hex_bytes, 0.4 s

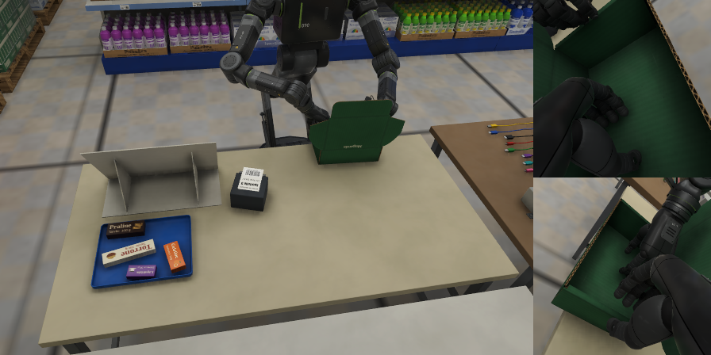R 228 962 1234, 0 100 0, 100 0 8, 24, tips 15 29 124, 21 70 127, 4 67 127, -12 65 122, -27 67 109. L 390 1045 1229, 6 100 1, 95 -6 30, 45, tips 15 -17 124, 22 -77 125, 4 -77 125, -12 -78 121, -27 -80 109. Base. Camera 1843, 2 71 71, 100 -2 0

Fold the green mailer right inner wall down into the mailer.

80780E952800800800CA48008008007FD7D87F78007E97F980080080080080080080180580080080080079780080080080080080080D80D7FF800800800800800800800800800
